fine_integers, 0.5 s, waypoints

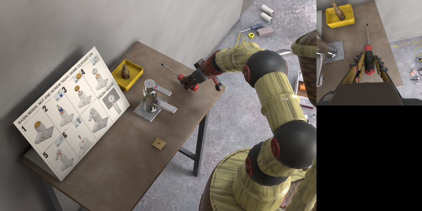R 359 -481 66, 45 -26 -86, -50 -87 0, 32. Base. Camera 171 661 1493, 16 -56 -81, -96 -27 0
35855,-48140,6564,28010,-7428,7751,3226,0,0,0

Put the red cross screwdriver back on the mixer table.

35928,-48022,3127,27938,-7435,7969,2235,5,-13,-1
